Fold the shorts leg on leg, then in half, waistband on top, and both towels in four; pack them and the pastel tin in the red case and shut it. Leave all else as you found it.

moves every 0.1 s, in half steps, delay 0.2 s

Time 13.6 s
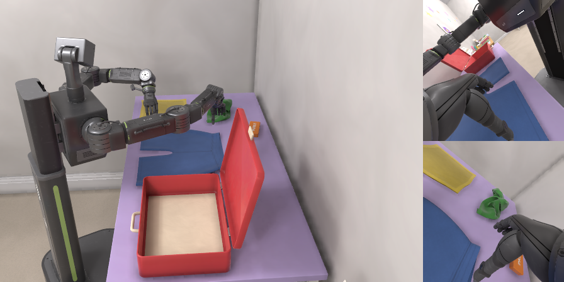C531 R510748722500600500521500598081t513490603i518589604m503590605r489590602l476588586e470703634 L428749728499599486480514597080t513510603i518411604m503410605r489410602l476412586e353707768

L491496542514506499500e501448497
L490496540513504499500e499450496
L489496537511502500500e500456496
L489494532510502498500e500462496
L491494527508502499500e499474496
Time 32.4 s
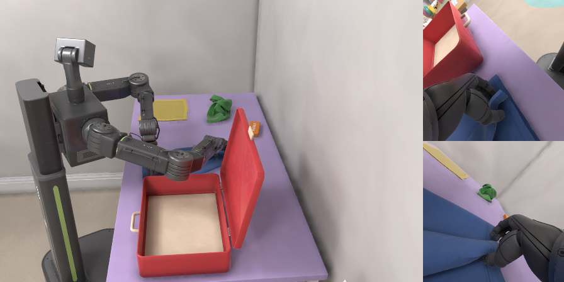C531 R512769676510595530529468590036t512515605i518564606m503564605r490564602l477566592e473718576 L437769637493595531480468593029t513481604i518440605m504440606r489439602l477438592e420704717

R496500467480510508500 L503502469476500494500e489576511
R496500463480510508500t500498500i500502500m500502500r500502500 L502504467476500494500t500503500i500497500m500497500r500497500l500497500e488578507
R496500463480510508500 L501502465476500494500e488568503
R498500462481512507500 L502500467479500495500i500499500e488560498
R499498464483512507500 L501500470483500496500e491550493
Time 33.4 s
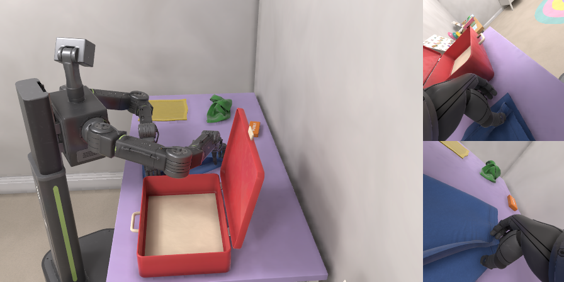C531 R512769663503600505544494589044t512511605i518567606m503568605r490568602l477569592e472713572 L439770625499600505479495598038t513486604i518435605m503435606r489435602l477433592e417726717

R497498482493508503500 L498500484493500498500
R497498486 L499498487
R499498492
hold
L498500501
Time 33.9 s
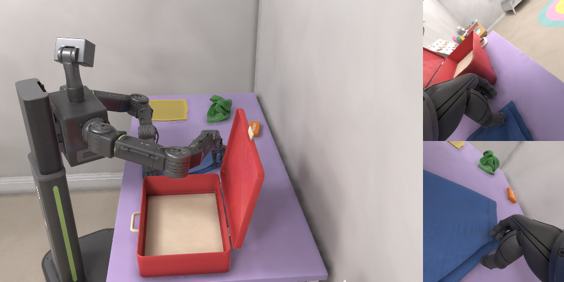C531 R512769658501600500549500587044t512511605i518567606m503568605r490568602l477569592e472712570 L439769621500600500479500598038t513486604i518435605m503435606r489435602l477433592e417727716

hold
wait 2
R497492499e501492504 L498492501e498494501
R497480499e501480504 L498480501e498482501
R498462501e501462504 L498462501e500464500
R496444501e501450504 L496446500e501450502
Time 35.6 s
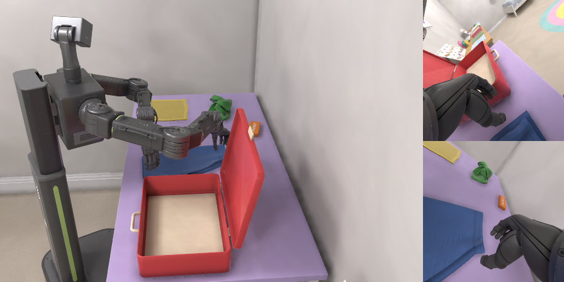C531 R512746658500600500550500587044t512511605i518567606m503568605r490568602l477569592e472688570 L439746621500600500479500598038t513486604i518435605m503435606r489435602l477433592e417703716

hold
hold
hold
hold
R497496499 B500501499
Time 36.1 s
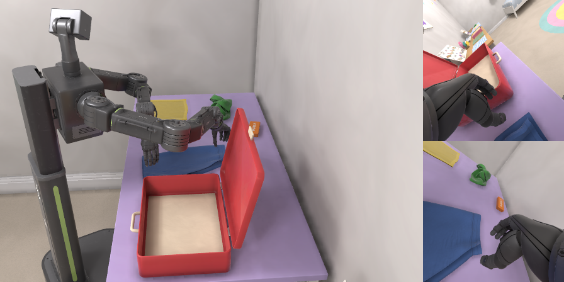C531 R512743658500600500550500587044t512511605i518567606m503568605r490568602l477569592e472685570 L439743621500600500479500598038t513486604i518435605m503435606r489435602l477433592e417701716

B500505491
B500514477
B500523460
B501532446
B501537437
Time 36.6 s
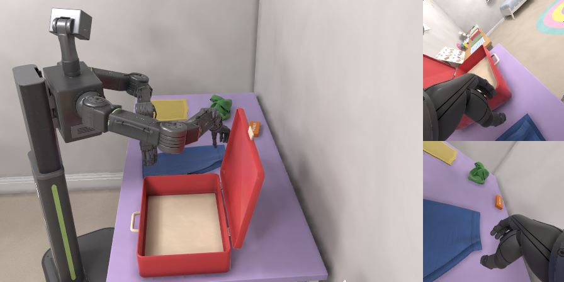C531 R511743652500600500555500583044t512511605i518567606m503568605r490568602l477569592e465685568 L436743620500600500485500599038t513486604i518435605m503435606r489435602l477433592e420701717

B502540432
B502540431
B502538435
B501533444
B500526456
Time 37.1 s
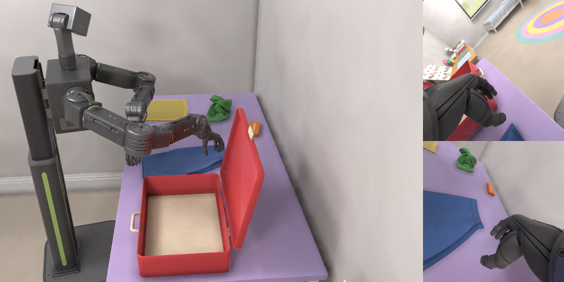C531 R502743635500600500574500568044t512511605i518567606m503568605r490568602l477569592e436685563 L421743621500600500509500600038t513486604i518435605m503435606r489435602l477433592e429701718

B500517471
B500507487
hold
hold
hold
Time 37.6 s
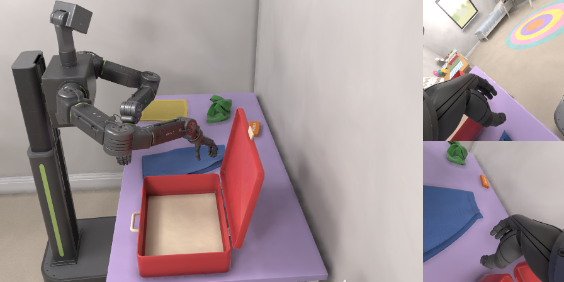C531 R497743628500600500580500560044t512511605i518567606m503568605r490568602l477569592e425685563 L415743623500600500519500598038t513486604i518435605m503435606r489435602l477433592e432701718

hold
hold
hold
hold
hold
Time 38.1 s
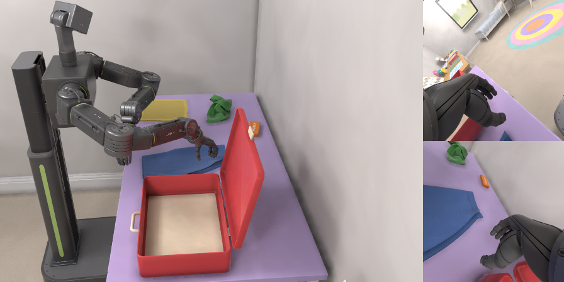C531 R497743628500600500580500561044t512511605i518567606m503568605r490568602l477569592e425685563 L415743622500600500518500598038t513486604i518435605m503435606r489435602l477433592e432701718

R500498506t501499500l500501500 L503498518500496500500
R503498512i500501500m500501500r500501500 L506496536500492500500t500501500i500499500
R505498517 L513496555500486500500
R506498521500502500500t500499500i500501500r500501500l500501500 L516496567500482500500m500499500r500499500l500499500
R508498525i500501500 L522496577500480500500t500501500
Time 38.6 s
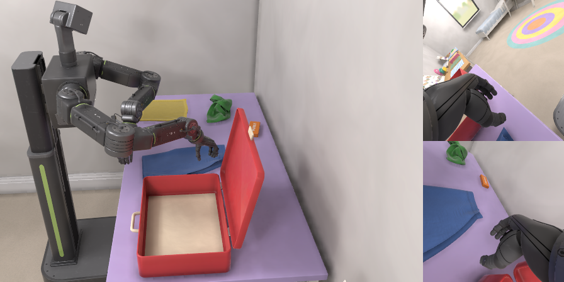C531 R498743629500600500580500561045t513511605i518568606m503568605r490569602l477570592e426685564 L416742627500600500515500599038t512486604i518435605m503435606r489435602l477433592e432701723

R508498525t500498500i500502500m500501500r500501500l500501500 L525496585500478500500t500502500i500499500m500499500r500498500l500498500
R509500529500502500500 L530498593500476500500
R510500530t500498500m500502500r500502500l500502500 L535498600500472500500i500498500m500498500
R513500533500502500500i500501500 L541498604500470500500
R514500535500502500500t500498500i500502500m500502500r500502500 L547496608500468500500t500502500i500498500r500499500l500498500
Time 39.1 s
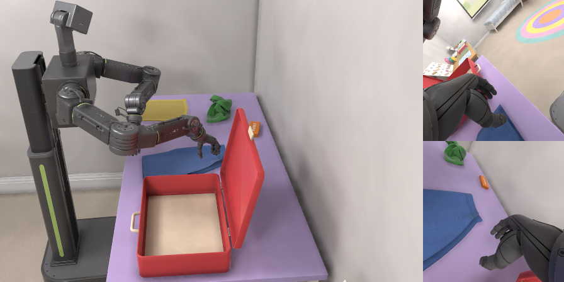C531 R500743634500600500580500559048t513509605i518570606m503570605r490570602l476572592e430686567 L422742644500600500499500600042t512488604i518434605m503434606r489433602l476431592e430701741

R514500535500504500500 L553496608502466499500
R515500537t500498500i500502500m500502500r500502500l501501500 L558496608502464499500t500502500m500498500r500498500
R515502539499504498500 L565498603502462499500i500499500e454480589
R516502541t500498500i500501500r500502500l500502500 L569498599500462500500t500502500i500498500r500498500l501499500
R516504541500504500500m500501500 L577498590500460500500
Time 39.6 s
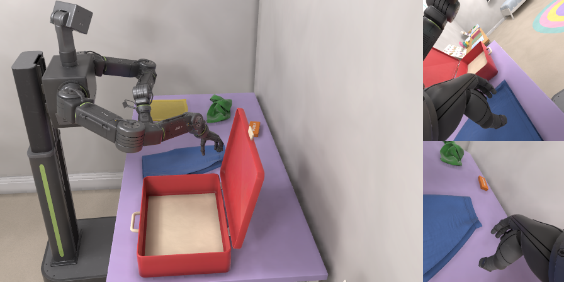C531 R503743641500600500582500558053t513507605i518572606m503572605r490573602l477574592e434687573 L433742665500600500475500597046t512490604i518432605m503431606r489431602l476429592e421699762

R516504541i500501500 L581498580500460500500t500502500i500498500m500498500r500498500l500498500
R516506541 L587500567502458499500
R516506541500502500500t500499500m500501500 L590500555502458499500t500502500i500498500m500498500r500498500l500498500
R516510541499504498500 L595502544502458499500i500499500
R515512539i500501500r500501500l500502499 L599506538500458500500i500499500m500499500r500498500
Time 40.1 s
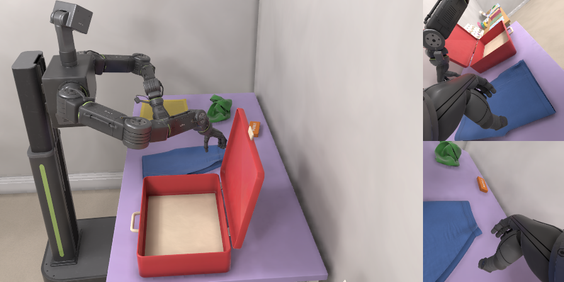C531 R507745649499600500583501556055t513505605i518573606m503573605r489574602l477574592e439688581 L450742681500600500449500586051t512492604i518429605m503429606r489429602l477426592e415697772

R515514539 L603512532499460498500i500499500
R515516537502502499500t500499500m500501500l500503499 L606516529499460498500t500501500i500498500m500498500l500499500e520502475
R515518537502502499500e516504541 L609522526501460497500
R514518535i500501500r500501500e517504543 L611524525501462497500t500502500r500499500l500499500
R513518533499502498500e515510544 L612526522501464497500
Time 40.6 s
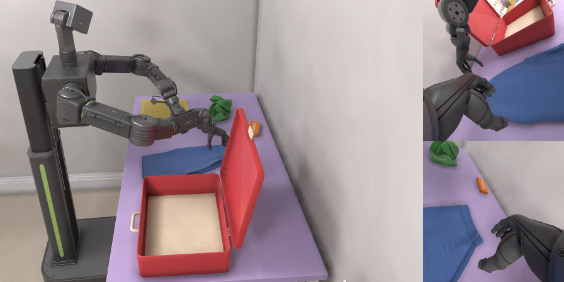C531 R511748657500600500584500555057t513504605i518574606m503574605r489575602l477575592e442690589 L472744688499600500426500568054t512494605i518427605m503427606r489427602l477425592e417697769

R511518532e512514541 L611528519501466497500i500499500m500499500r500498500l500498499
R510520530500504500500 L607528516499466498500
R509518529t500499500 L602528513499468498500t501501500i500499500m500499500
R508518527 L597528511501470497500l500500501
R507516523 L589526508501474497500t500501500i500499500m500499500
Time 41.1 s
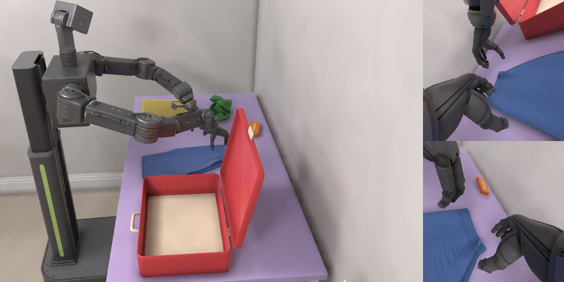C531 R514752664500600500585500553058t512504605i518575606m503575605r489575602l477576591e445692596 L494750692499600499412500548057t512495605i518426605m503426606r489425602l477423591e423699759

R506516521 L581524504501476497500t500501500l500499500
R505514517499502498500i500501500m500501501r500501500 L574520503501480497500t500501500m500499500r500499500
R506512515 L563518503501482497500l500498499
R503510514m500501500 L552516501501486497500
L534510499499490498500
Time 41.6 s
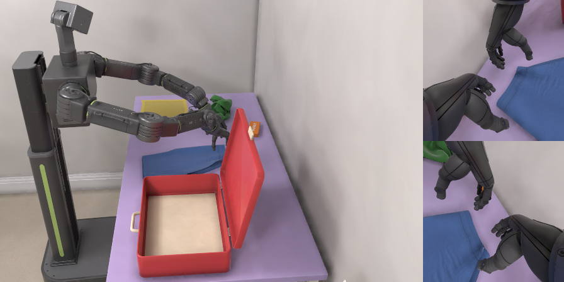C531 R515756668500600500585500552059t512503605i518575606m503576606r489576602l477576591e446694602 L511755694499600500406499533059t513496605i518425605m503425606r489424602l477423591e429701746

hold
hold
hold
hold
hold
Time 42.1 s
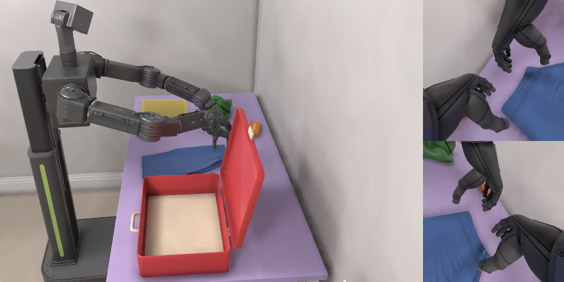C531 R516756669500600500585500552060t512503605i518576606m503576605r489576602l477576591e446694603 L516756694500600500404500529059t513496605i518425605m503425606r489424602l478425592e430701740

hold
R497498499 L497498499
L497498497
hold
R497498499 L497498499
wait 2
R497504499 L497504499501500502500
R497510499499500503500 L497510499
R499520498 L497518497501500504500
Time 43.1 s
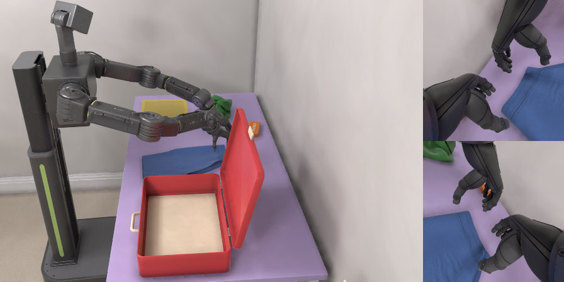C531 R516756669500600500585500552060t512503605i518576606m503576605r489576602l477576591e446695603 L516757694500600500404500529059t513496605i518425605m503425606r489424602l478425592e430701740

R499526498498500505500 L497524497501500504500
R499532498498500505500 L496530495502500506500
R501534497498500505500 L497534497502500506500
R501536497498500505500 L498538494502500506500
R501538497498500505500 L498538494502500506500
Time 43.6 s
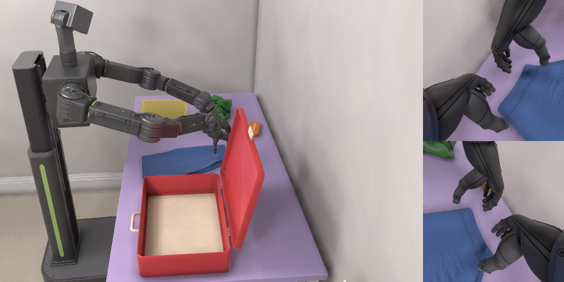C531 R516761668497600499585503552060t512503605i518576606m503576605r489576602l477576591e446697606 L516761693497600501404497529059t513496605i518425605m503425606r489424602l478425592e430703736

R501536497495500504500 L498536494502500506500
R501532497497500503500 L497532497
R499526498497500503500 L494526496501500504500
R499520498 L495520498501500504500
R497512499499500503500 L495512498
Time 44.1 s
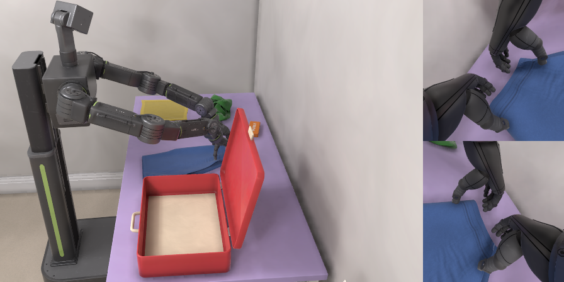C531 R517769668494600497585507552060t512503605i518576606m503576605r489576602l477576591e445701611 L516769692493600502404493529059t513496605i518425605m503425606r489424602l478425592e430705729

hold
hold
hold
hold
Lt500501500
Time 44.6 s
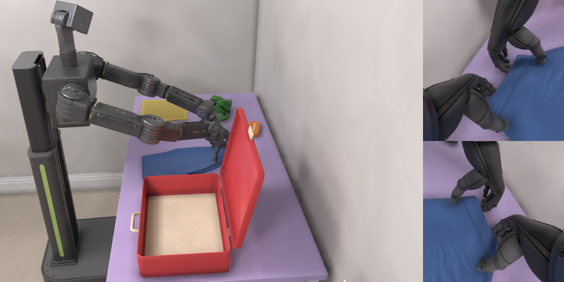C531 R517771668492600496585509552060t512503605i518576606m503576605r489576602l477576591e445702612 L516771692491600502405491529059t513497605i518425605m503425606r489424602l478425592e430706726

hold
L494496502
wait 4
R496500501 L496500501
R496502501 L496502501
R496504500 L496504500
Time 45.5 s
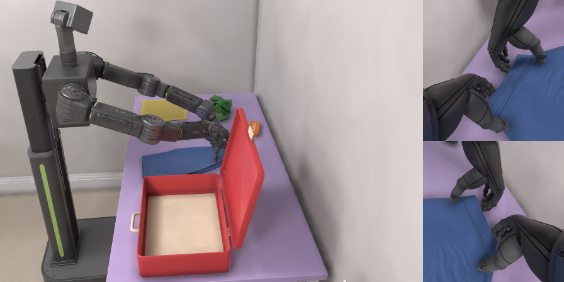C531 R517771668492600496585509552060t512503605i518576606m503576605r489576602l477576591e445702612 L516771692491600502405491529060t513497605i518425605m503425606r489424602l478425592e430706727

R496506500 L494504500
R497506499 L494504500
R497506499 L494506502t500499500
L496506501
Ri499500500 L496508501
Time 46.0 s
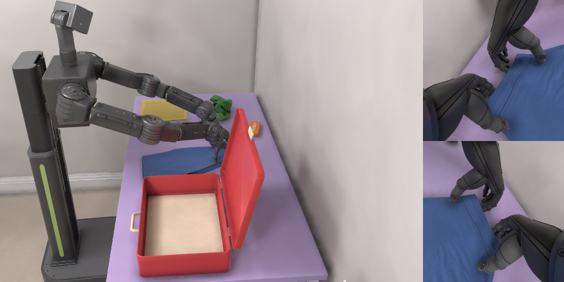C531 R517772668493600496585508552060t512503605i518575606m503576605r489576602l477576591e445703613 L515772692492600502405491529060t512497605i518425605m503425605r489424602l478425592e430706726

L496506501
hold
R496504500m500499500r500496500l500498500 L494504500t500499500i500501500m500501500r500505500l499502500
R492504497t501514500i500493500m500496500r500494500l500496500 L492502501t501490500i500506500m500503500r500507500l499504500
R490504496t502529496i500485499m500492499l500497500 L488502503t501479499i499511500m500506500l499503500
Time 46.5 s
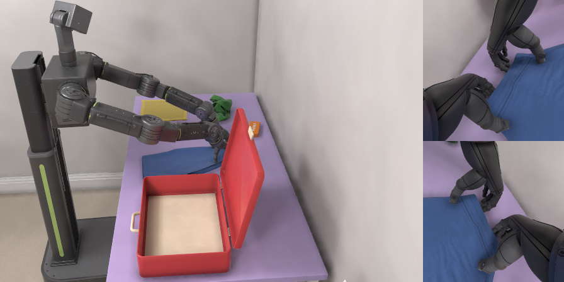C531 R517772668493600497585508552059t512503605i517575605m503576605r489575602l477575592e445703613 L515772692492600502405492529059t512497604i518425605m503425605r489425602l478427592e430707725

R489504494t503539490i500478498m500488499r500496500l499499499 L486502503t502467494i499518498m500510499r500504500l500501499
R487504494t503533487i500477496m500485498r500493500l499496499 L486502503t502468491i499519497m500512498r500505500l500502498
R489502494t501516494m500486499r500488500l499491499 L486502503t502472489i500518496m500514498r500510500l499506498
R489500494t500504499i500492498m500492499r500491500 L487500505t501491497i500510498m500510499r500511500l499509498
R489498494t499491504i499499500m500500501r500498500l500499499 L487500505t499504503i500504500m500506501r500511500l499509499
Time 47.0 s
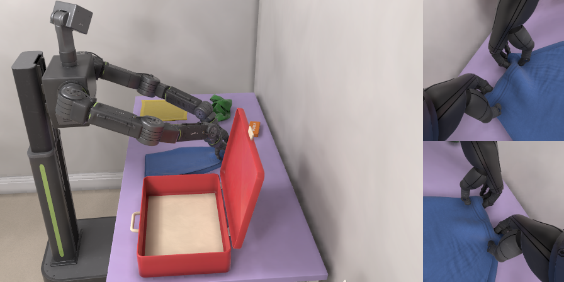C531 R516773667493600496585508552005t515540597i518556604m503559604r489564602l477564593e445703611 L514773692492600502405491529006t515461598i517446603m503439603r489435602l478436593e430707729

R489498494t498481506i500504501m500503501 L487502505t499507504i500503501m500502501r500506500l500505500
R488500492t498478506i500505501m500504501r500503500l500503500 L487502505t498512504i500498501m500498501r501500500l500499500
R489500494t498484504i500502501m500500501r500499500l500499500 L487502505t498514504i500495501m500497501r501497500l500496500
R489502494t498489502 L487504505t498514503i500495501m500497501r500496500l500496500
R487502494t499500500i500496500m500496500r500495500l500496500 L487504505t498509503i500499501m500501501r500501500l501500500
